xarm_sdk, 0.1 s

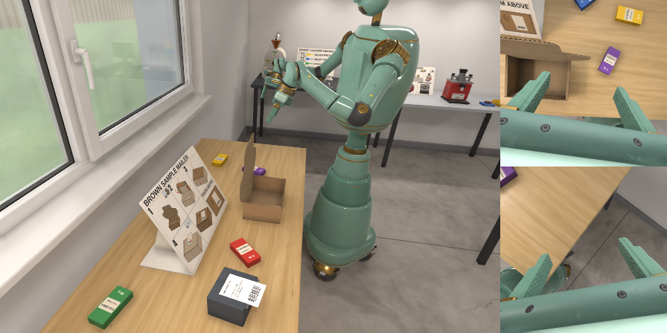R 468 -306 281, 33 24 -91, 60 -80 0, 95. L 506 269 366, 38 -13 -92, -34 -94 0, 90. Base. Camera 653 1492 785, -4 -88 -48, -100 3 3
right.set_servo_cartesian([467.6, -306.4, 281.4, 179.7, -23.9, 37.1])
right.set_gripper_position(732)
left.set_servo_cartesian([506.2, 268.8, 366.0, 180.0, -23.5, -19.7])
left.set_gripper_position(694)
base.move(0.0, 0.0, 0.0)

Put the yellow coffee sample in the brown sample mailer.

right.set_servo_cartesian([467.2, -306.9, 282.0, 179.8, -24.0, 36.9])
left.set_servo_cartesian([506.1, 268.8, 366.0, 180.0, -23.5, -19.7])
base.move(1.2, 1.8, 0.2)
